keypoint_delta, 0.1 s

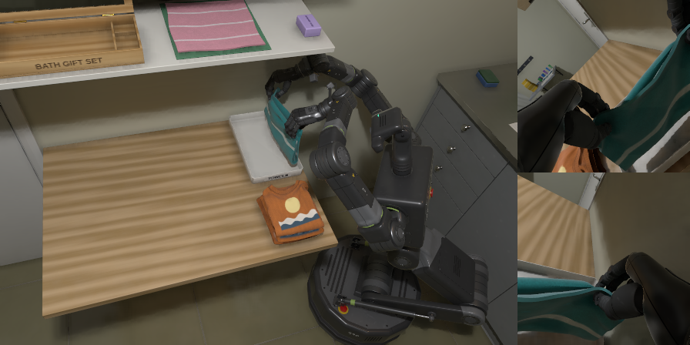R 157 1060 1259, -25 96 -14, -97 -25 4, 0, tips 20 43 122, 22 61 127, 5 56 125, -13 52 122, -28 53 109. L 226 1061 1080, -25 97 -4, 96 26 8, 2, tips 13 -41 123, 23 -58 126, 3 -59 126, -13 -53 122, -28 -53 109. Base. Camera 1244, 7 77 63, 100 -9 0

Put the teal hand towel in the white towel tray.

R499516499498499502507501501t500524488i498479492m500493497r500500500l500500500 L499515499498500501506503502t505474487i497517492m501510495r500502499l500500500 B500500500
